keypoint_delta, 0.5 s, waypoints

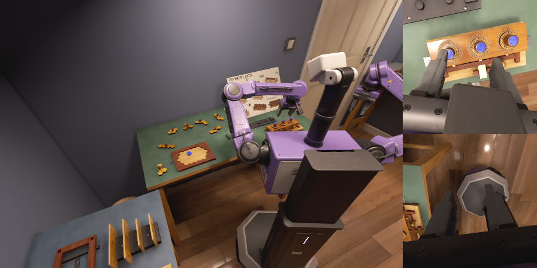R 794 558 829, 1 100 0, 59 0 -81, 40. L 455 617 923, 0 93 37, 100 0 1, 60. Base. Camera 748, -4 63 78, 100 7 0

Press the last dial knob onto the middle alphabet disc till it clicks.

R499500500500499499500499499 L477489473499500500499500500 B500500500
